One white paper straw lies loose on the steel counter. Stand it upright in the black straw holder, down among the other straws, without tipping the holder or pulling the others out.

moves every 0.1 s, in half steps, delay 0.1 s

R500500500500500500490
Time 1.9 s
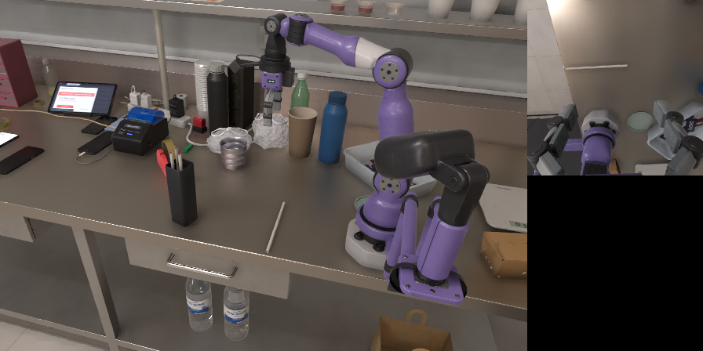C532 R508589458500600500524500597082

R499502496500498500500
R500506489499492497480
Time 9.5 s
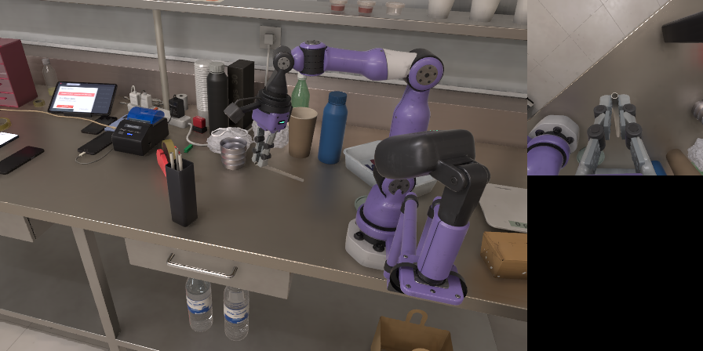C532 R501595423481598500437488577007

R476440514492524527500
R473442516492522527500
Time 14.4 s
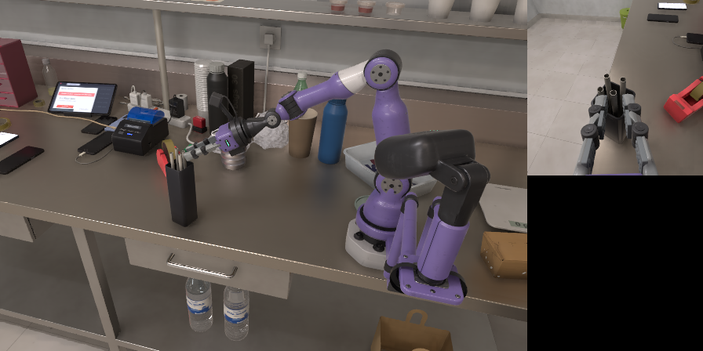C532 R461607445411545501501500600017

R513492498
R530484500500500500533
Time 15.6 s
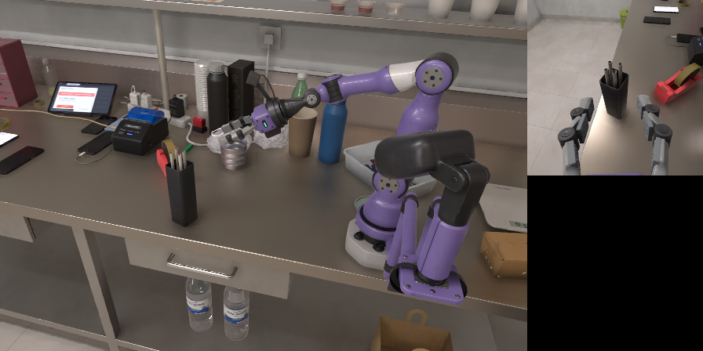C532 R482595445411545501501500600050

hold
hold
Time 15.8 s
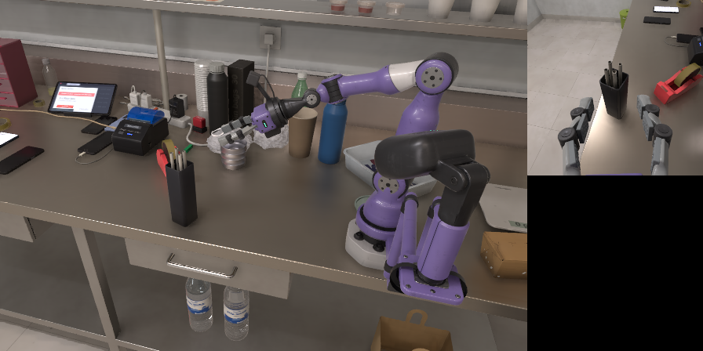C532 R481595445411545501501500600050

hold
hold
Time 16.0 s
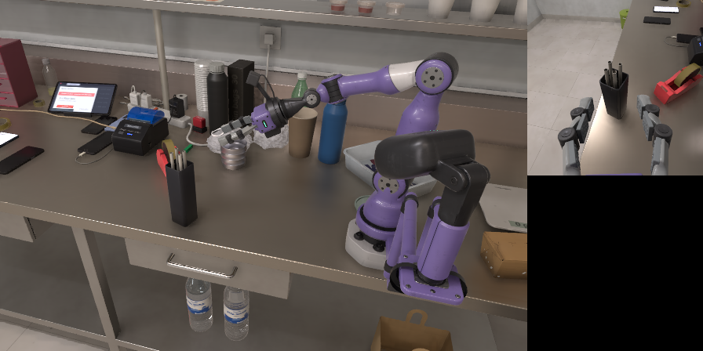C532 R481595445411545501501500600050

hold
hold
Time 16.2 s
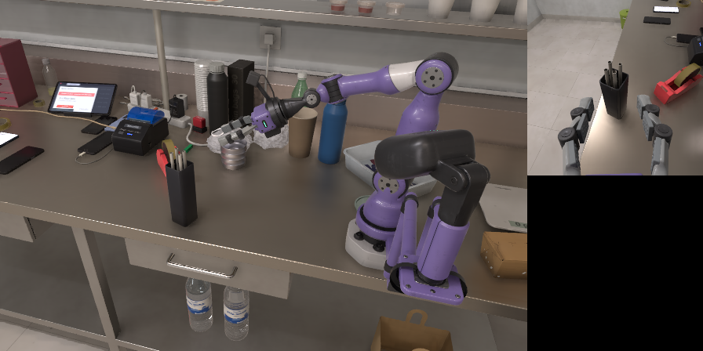C532 R481595445411545501501500600050

hold
hold
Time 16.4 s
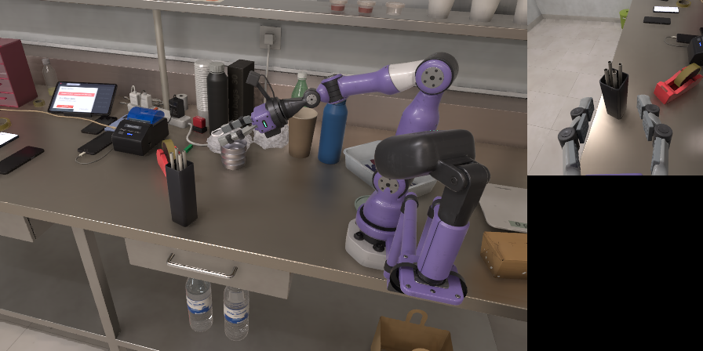C532 R481595445411545501501500600050

done
